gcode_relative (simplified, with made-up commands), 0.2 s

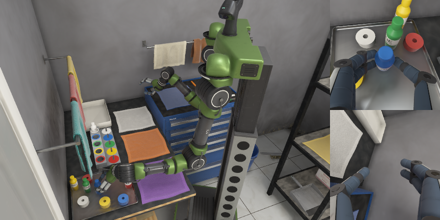R 538 -338 231, 91 -19 -37, 37 -8 93, 60, tips 0 -39 146, 12 38 147, -12 38 147. L 604 396 65, 68 19 -71, 26 -96 0, 29, tips 0 23 145, 12 -23 147, -12 -23 146. Base. Camera 134 1126 1104, 14 -81 -58, -99 -17 0

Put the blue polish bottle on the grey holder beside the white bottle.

T1 G91 G1 X0.0 Y0.0 Z0.0 A0.0 B0.0 C0.0 S59.6
T2 G91 G1 X-0.4 Y-0.1 Z19.3 A0.0 B0.0 C0.0 S14.2
